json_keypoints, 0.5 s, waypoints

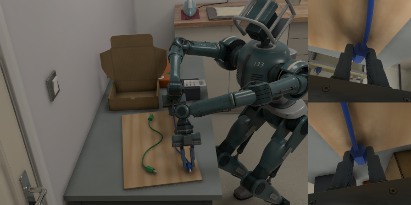R 476 -141 836, -24 -49 -84, 89 -45 2, 22. L 656 249 836, 24 51 -82, -91 42 -1, 22. Base. Camera 1267 1149 1730, -41 -77 -49, -86 50 -7
{"right": {"points": [504.0, -81.6, 936.7, 457.1, -131.5, 836.0, 494.2, -150.3, 836.7]}, "left": {"points": [626.6, 187.5, 935.1, 637.1, 257.6, 836.1, 674.8, 240.2, 836.4]}, "base": [0.0, 0.0, 0.000]}

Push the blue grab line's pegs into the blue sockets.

{"right": {"points": [401.2, -79.1, 1058.4, 398.3, -104.3, 940.7, 411.9, -118.7, 945.2]}, "left": {"points": [544.1, 166.0, 1054.6, 567.4, 189.7, 938.9, 586.6, 189.4, 944.4]}}
